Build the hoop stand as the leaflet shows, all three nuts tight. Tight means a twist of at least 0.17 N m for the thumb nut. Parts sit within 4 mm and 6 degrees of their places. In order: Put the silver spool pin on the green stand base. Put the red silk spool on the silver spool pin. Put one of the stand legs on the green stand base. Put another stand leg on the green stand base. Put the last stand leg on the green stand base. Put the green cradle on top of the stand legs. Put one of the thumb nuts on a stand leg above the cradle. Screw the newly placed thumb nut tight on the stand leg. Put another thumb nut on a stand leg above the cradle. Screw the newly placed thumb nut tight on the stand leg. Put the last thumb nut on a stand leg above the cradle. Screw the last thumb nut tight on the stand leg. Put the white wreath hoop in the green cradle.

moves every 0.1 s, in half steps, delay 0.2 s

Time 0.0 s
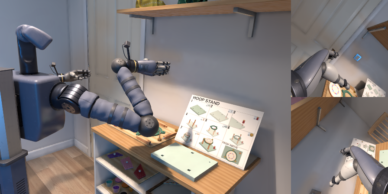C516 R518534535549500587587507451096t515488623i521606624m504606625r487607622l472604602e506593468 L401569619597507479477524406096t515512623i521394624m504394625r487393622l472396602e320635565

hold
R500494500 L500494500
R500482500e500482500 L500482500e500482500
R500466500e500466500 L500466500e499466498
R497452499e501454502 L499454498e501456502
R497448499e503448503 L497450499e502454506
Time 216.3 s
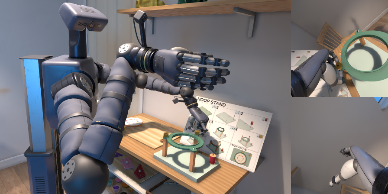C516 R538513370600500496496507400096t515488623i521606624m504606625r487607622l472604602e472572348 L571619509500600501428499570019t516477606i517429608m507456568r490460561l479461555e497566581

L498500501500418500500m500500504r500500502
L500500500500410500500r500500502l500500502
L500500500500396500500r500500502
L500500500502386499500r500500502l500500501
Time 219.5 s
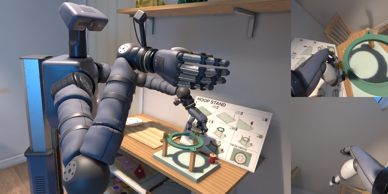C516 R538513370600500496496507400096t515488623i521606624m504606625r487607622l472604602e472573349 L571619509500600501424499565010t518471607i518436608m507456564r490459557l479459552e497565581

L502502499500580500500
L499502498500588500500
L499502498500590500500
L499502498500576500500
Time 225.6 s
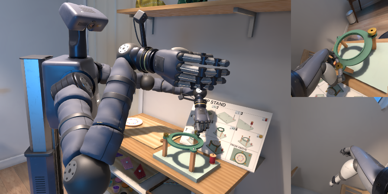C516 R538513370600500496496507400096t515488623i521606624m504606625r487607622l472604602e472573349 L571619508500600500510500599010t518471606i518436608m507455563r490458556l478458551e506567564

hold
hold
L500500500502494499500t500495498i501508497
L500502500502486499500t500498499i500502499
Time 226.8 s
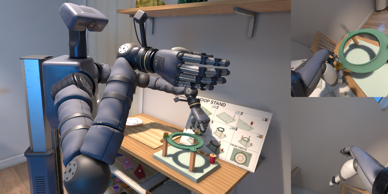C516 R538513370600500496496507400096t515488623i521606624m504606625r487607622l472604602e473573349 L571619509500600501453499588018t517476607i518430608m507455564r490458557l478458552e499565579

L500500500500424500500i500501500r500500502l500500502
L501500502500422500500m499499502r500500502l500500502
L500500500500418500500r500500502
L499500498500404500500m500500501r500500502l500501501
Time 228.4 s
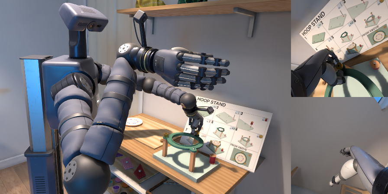C516 R538513370600500496496507400096t515488623i521606624m504606625r487607622l472604602e473573349 L570619509500600500441500419018t517477606i517430608m506456574r490460566l478461560e509568555

L500502500
Li501506500
Lt500498500i500503500
L501500502500506500500t500501500i500502499
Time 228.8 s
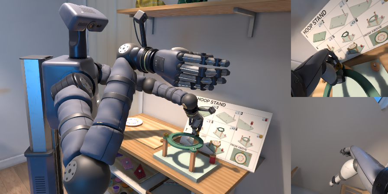C516 R538513370600500496496507400096t515488623i521606624m504606625r487607622l472604602e473573349 L570619509500600500445500416012t517473606i518434608m506456574r490460566l478461560e510568553

L501500502500524500500t500498498i501505497m500500498r500500498l501499498
L500500500500546500500t500494497i501508496m500500497r500500497
L501500502500574500500t500492497i501508496m500500497l501500497e480488567
L501500502500594500500t500491497i501510496m500500497r500500497l500500497
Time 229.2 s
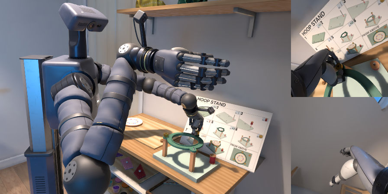C516 R538513370600500496496507400096t515488623i521606624m504606625r487607622l472604602e473573349 L571619509500600500439500421011t517473606i518437608m506456574r490460566l479461560e509568555

L501500502500602500500i502510496m500500497r500500497e466482584
L501502502498604501500m500500497r500500497l500500498
L500502500498604501500m500500497r500500497l501499498
L500502500498600501500e474478548
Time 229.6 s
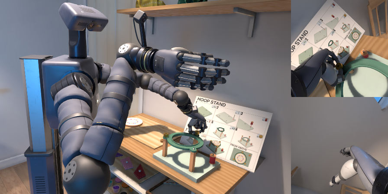C516 R538513370600500496496507400096t515488623i521606624m504606625r487607622l472604602e472573349 L571619509500600501403500474010t518471607i518437608m507456569r490460562l479460556e504565571

L500502500498588501500m500500497r500499497l500499498e485474530
L503502501498576501500
L502502499497572499500m500500497l500500498
L502502499499570498500
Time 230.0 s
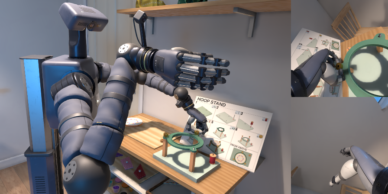C516 R538513370600500496496507400096t515488623i521606624m504606625r487607622l472604602e472573349 L571619509499600501415499552010t518471607i518437608m507456566r490459558l479459553e498560581

L502502499500572500500m500499498r499499499l500499498
L502502499500574500500
L502502499500584500500e524536444
L500502500500594500500t500492496r500499499
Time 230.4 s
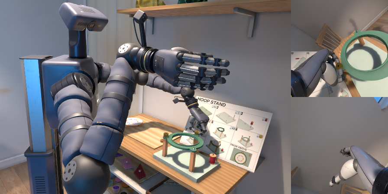C516 R538513370600500496496507400096t515488623i521606624m504606625r487607622l472604602e472573349 L571619509500600501448499585010t518471607i518437608m507456563r490459557l479459551e499563579

L499502498500582500500
L499502498500562500500
L498500501500536500500
hold
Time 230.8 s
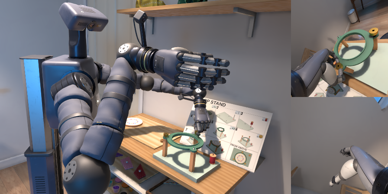C516 R538513370600500496496507400096t515488623i521606624m504606625r487607622l472604602e472573349 L571619508500600500513500599010t518471607i518436608m507455563r490457556l478458551e507567562

hold
L500502500
hold
L500502500502498499500t500495498i501506498
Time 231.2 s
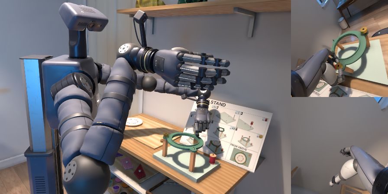C516 R538513370600500496496507400096t515488623i521606624m504606625r487607622l472604602e472573349 L571619508500600499523501597010t518471607i518436608m507455563r490457556l478458551e508567560

L501502502502494499500t500499500i500501500
L501502502500480500500t500502500i500499500
L501500502500454500500t500503500i500497500
L501500502500434500500t500504500i500496499
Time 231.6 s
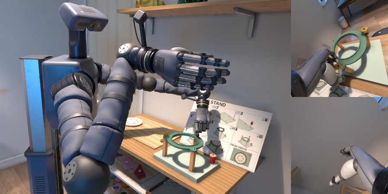C516 R538513370600500496496507400096t515488623i521606624m504606625r487607622l472604602e472573349 L571619508500600500521500598010t518471607i518436609m507455563r490457556l478458551e508567560

L499500503500422500500t499506501i499494499m500501502r500501502l500501501
L499498503500418500500t499503500m500501506r500501504l500501503e468488563
L498496501497418499500i499498500m500500507l501502506
L498498501497420499500m500500506r500501506l500501504
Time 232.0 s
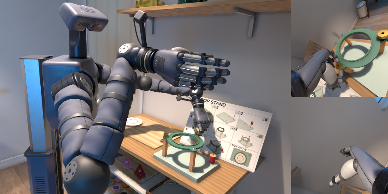C516 R538513370600500496496507400096t515488623i521606624m504606625r487607622l472604602e472573349 L571620509500600501476499597017t518476607i518432608m507455563r490458556l478458551e502569573

L498500501498422501500m500500506e487494521
L500498500500422500500r500501505l500500502
L500500500500422500500r500500502
L500498500500420500500r500500502
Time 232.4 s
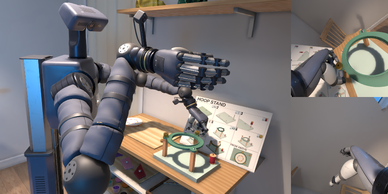C516 R538513370600500496496507400096t515488623i521606624m504606625r487607622l472604602e472573349 L571619509500600500421500561019t517477607i517429608m507456572r490460563l478460556e497566582

L500500500500408500500l500500502
L500500500500394500500
L499500498500386500500e539514423
L499500498502386499500l501500501
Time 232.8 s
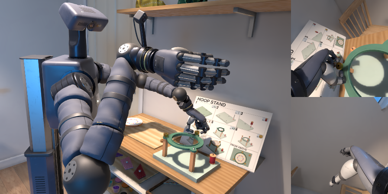C516 R538513370600500496496507400096t515488623i521606624m504606625r487607622l472604602e472573349 L571619509500600500400500500019t517477607i517429608m507456574r490460566l478460558e501569574

L499500498503400501500
L497500499501420502500
L498500501501452502500l500501500
L498502501503482501500
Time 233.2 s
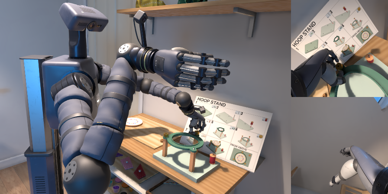C516 R538513370600500496496507400096t515488623i521606624m504606625r487607622l472604602e473573349 L571619509501600500425500434019t517477607i517430608m507456574r490460566l479460559e507571560

hold
L498500501
hold
hold
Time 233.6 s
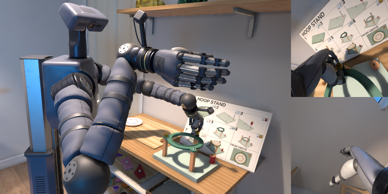C516 R538513370600500496496507400096t515488623i521606624m504606625r487607622l472604602e472573349 L570619509500600501440501420019t517477607i517430608m507456574r490460566l478461559e508572554

L501500502498504501500t500497500i500503500
L501500502498508501500t500495500i500505500
Li501505500
Li501505500
L500500500500502500500t501498500i501505500
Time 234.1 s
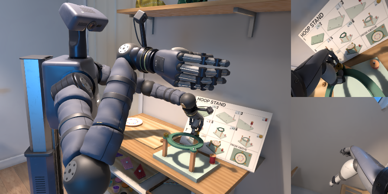C516 R538513370600500496496507400096t515488623i521606624m504606625r487607622l472604602e472573349 L571619509500600500438500422014t517474607i517433608m507456574r490460566l478461559e508572555

L500500500500506500500t500503500i500505500
L500502500500522500500t500499498i500503498e495492524
L501502502500544500500t500494497i501505497m500500497r500500497l501499498
L501500502498572501500t500490496i501506496
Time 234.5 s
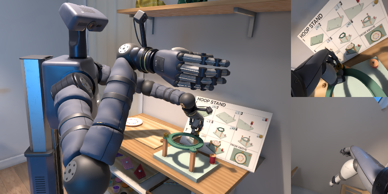C516 R538513370600500496496507400096t515488623i521606624m504606625r487607622l472604602e472573349 L571619509500600500434500425012t517474607i518438608m507456574r490460566l478461559e508572556

L501500502498592501500t500492497m500500497r500500497l501499497e471486580
L501500502500600500500t501491497i502510496m500500497r500500497
L501500502499600498500t500492497m500500497r500500497l500500498
L502500499497598499500m500500497r500500497l500500498e469484556
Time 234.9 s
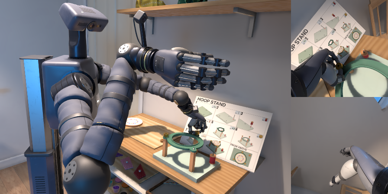C516 R538513370600500496496507400096t515488623i521606624m504606625r487607622l472604602e473573349 L571620509499600500404499473010t518471606i518436608m507456570r490460563l479460557e504570568

L502502499498596501500e480472541
L502502499500588500500m500500497r500499497l500499498
L503502501499580498500
L502502499498576501500
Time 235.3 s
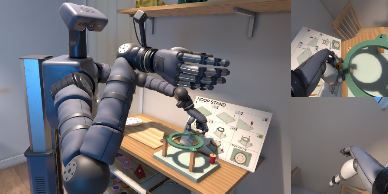C516 R538513370600500496496507400096t515488623i521606624m504606625r487607622l472604602e472573349 L571620509499600501414499551010t518471607i518436608m507456567r490460559l479460554e498564581

L502502499498576501500m500499498r500499498l500499498
L500502500500576500500
L500502500500580500500
L499502498500588500500m500500499r499499499
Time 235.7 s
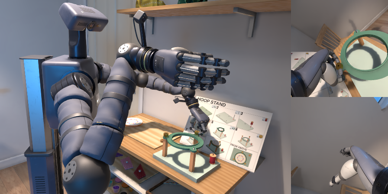C516 R538513370600500496496507400096t515488623i521606624m504606625r487607622l472604602e472573349 L571620509499600500449499586010t518471607i518436608m507455564r490458557l478459552e499566579

L499502498499586498500
L499500498500570500500
L499500498500548500500
L499500498500522500500
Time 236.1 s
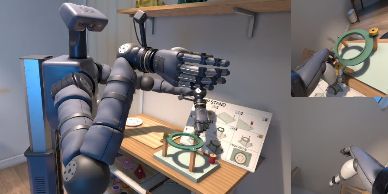C516 R538513370600500496496507400096t515488623i521606624m504606625r487607622l472604602e472573349 L571620508500600500508500600010t518471606i518436608m507455563r490458556l478458551e505568567

hold
hold
hold
L501500502500496500500t500496498i501506497e499494507
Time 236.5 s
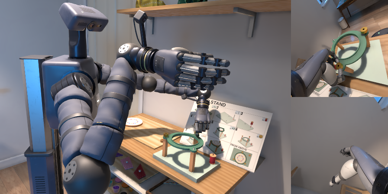C516 R538513370600500496496507400096t515488623i521606624m504606625r487607622l472604602e472573349 L571620508500600500523500597010t518471606i518436608m507455563r490458556l478458551e508567559

L501500502500488500500t500499500i500501500
L501500502500464500500t500501500i500499500
L499500503500440500500t500503501i500497500
L499500503500426500500t500505500i500496500
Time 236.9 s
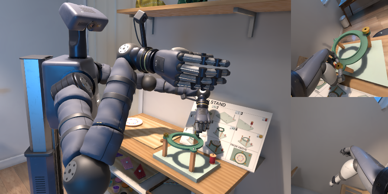C516 R538513370600500496496507400096t515488623i521606624m504606625r487607622l472604602e472573349 L571620508500600500515500599010t518471607i518436608m507455563r490458556l478458551e508566561

L499500503499420498500t499506499i499494499m500501502r500501502l500501501e466490569
L498500501499418498500t500503499m500501506r500501504l501502503
L498498501498422501500t500501500i499498500m500502507l501503504
L499498498498424501500m500501507r500501506l501501505
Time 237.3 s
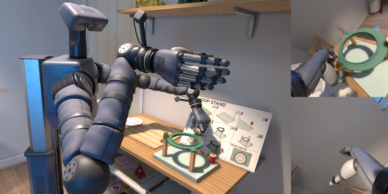C516 R538513370600500496496507400096t515488623i521606624m504606625r487607622l472604602e472573349 L571620509500600501453499588019t517477606i517429608m507456565r490459558l478459553e499565578

L500498500500424500500m500500505e494494511
L500498500500424500500m500499504r500501505l500500503
L499500503500422500500r500500502
L498500501500414500500r500500502l500500502
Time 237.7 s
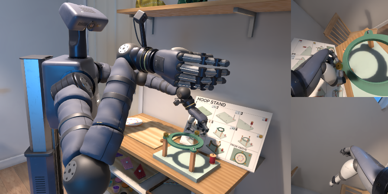C516 R538513370600500496496507400096t515488623i521606624m504606625r487607622l472604602e472573349 L571620509499600500413499549019t517477607i517429608m507457573r490460564l479461558e498564581

L499500498500400500500
L499500498500388500500e537512433
L500500500500384500500
L500498500502392499500
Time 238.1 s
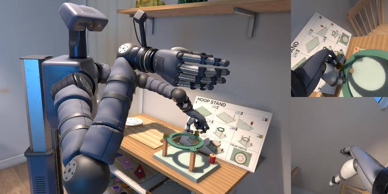C516 R538513370600500496496507400096t515488623i521606624m504606625r487607622l472604602e472573349 L570620509500600499402499478019t517477607i517429608m507456574r490460566l478461560e502567572

L497500499503410501500
L497500499501434502500e520504435
L497502499501468502500
hold
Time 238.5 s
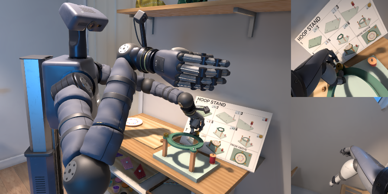C516 R538513370600500496496507400096t515488623i521606624m504606625r487607622l472604602e472573349 L571619509501600499434500425019t517477607i517429608m507456574r490460566l478461560e508570559

hold
hold
L500500500
hold
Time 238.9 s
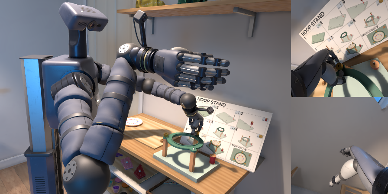C516 R538513370600500496496507400096t515488623i521606624m504606625r487607622l472604602e472573349 L570619509500600500440500420019t517477607i517429608m507456574r490460566l478461560e509569555

L500500500500496500500t500495500i501506500
L500500500500490500500
L500500500501488502500i500506500
Lt500498500i500506500
Li500501500
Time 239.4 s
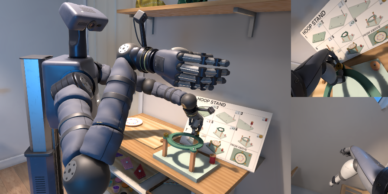C516 R538513370600500496496507400096t515488623i521606624m504606625r487607622l472604602e472573349 L570619509500600500445500417012t517473607i518435608m507456574r490460566l478461560e509570553

Lt500500499i501503498
L500500500500510500500t500496497i501506496m500500497r500500497l501500498
L500502500500532500500t501493496i502509495
L501500502499556498500m500500497r500500497l501500497
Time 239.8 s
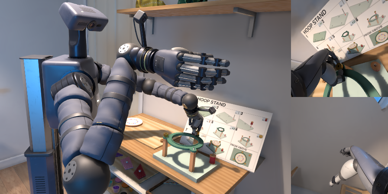C516 R538513370600500496496507400096t515488623i521606624m504606625r487607622l472604602e472573349 L570619509499600500445500417011t517473607i518437608m507456574r490460566l478461560e509570553

L502500504499580498500t500492497i502510496m500500497r500500497e476490577
L502500504498598501500m500500497l501500498
L501502502498604501500i501511496m500500497r500500497l500500498e467482581
L502502499500604500500
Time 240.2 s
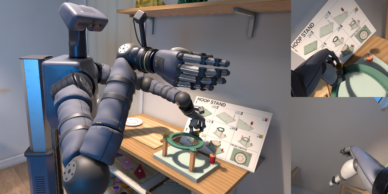C516 R538513370600500496496507400096t515488623i521606624m504606625r487607622l472604602e472573349 L571620509500600500412500452010t518471606i518437608m507456570r490460562l479461556e506568563

L500502500500602500500i502511495m500500497r500499497l500500498
L500502500498598501500e478476542
L501504502498586501500t499492496m500500497r500499497l500499498
L503502501497576499500
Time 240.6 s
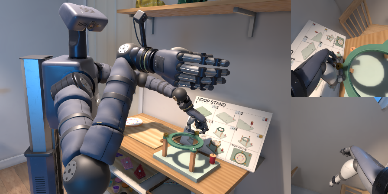C516 R538513370600500496496507400096t515488623i521606624m504606625r487607622l472604602e472573349 L571619509499600501404499528010t518471607i518437608m507456566r490459559l479461554e499565579

L502502499498572501500
L502502499498572501500m500499498r500499499l500499499
L502502499500572500500
L502502499500578500500
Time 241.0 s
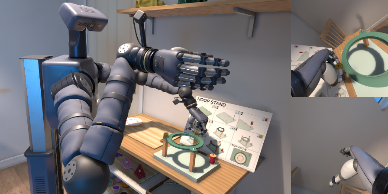C516 R538513370600500496496507400096t515488623i521606624m504606625r487607622l472604602e472573349 L571619509499600501435499576010t518471607i518437608m507456564r490459557l478460552e498563581

L500502500500586500500r499499499l500499499
L499502498500588500500
L499502498499574498500
L499502498500554500500
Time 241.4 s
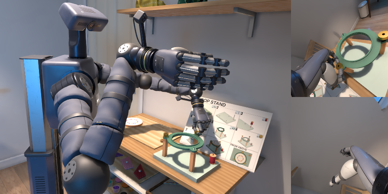C516 R538513370600500496496507400096t515488623i521606624m504606625r487607622l472604602e472573349 L571619508500600500498500600010t518471607i518437608m507455562r490458556l478458551e505567568

L500502500500528500500
hold
hold
hold
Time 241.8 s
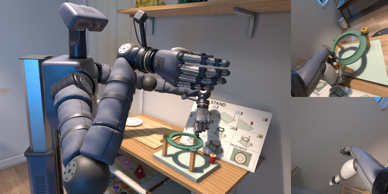C516 R538513370600500496496507400096t515488623i521606624m504606625r487607622l472604602e472573349 L571619508500600499523501597010t518471606i518436608m507455562r489457556l478458551e508566560

L500502500502496499500t500495498i501508497
L500502500502488499500t500499499i500502499
L501502502500466500500t500501500i500499500
L500502504500442500500t500503500i500497500
